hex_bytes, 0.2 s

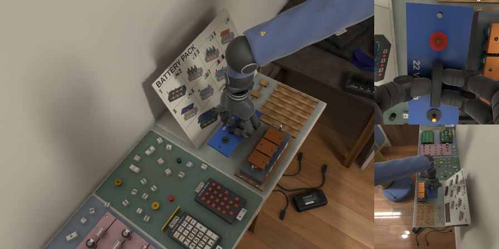R 70 980 621, -1 100 1, 78 1 -62, 8, tips 0 -16 158, 15 14 160, -15 15 159. Base. Camera 1092, -8 83 55, 100 9 0

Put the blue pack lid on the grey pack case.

80E83E7BD7F87FC9C5FFF800800800800800800800800800800800800
